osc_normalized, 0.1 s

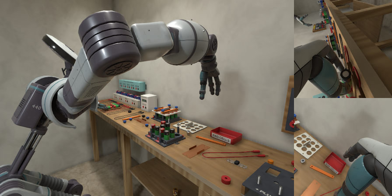R 583 -637 312, 0 0 -100, 100 0 0, 119, tips 21 -14 152, 30 130 154, 6 130 155. L 664 489 35, 91 -18 -38, 19 98 -2, 22, tips 21 -29 154, 22 -88 155, 9 -54 93. Base. Camera -193 -966 464, 70 69 -20, 70 -72 -3

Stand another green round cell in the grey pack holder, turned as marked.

[0.000, 0.000, 0.000, 0.000, 0.000, 0.000, -1.00, 0.000, 0.000, 0.000, 0.000, 0.000, 0.000, 0.000, 0.000, 0.000, 0.003, -0.003, -0.014, 0.000, 0.000, 0.000, 0.68, -0.001, -0.018, 0.000, 0.004, 0.010, 0.001, 0.000, 0.000, 0.000, 0.000, 0.000, 0.000]
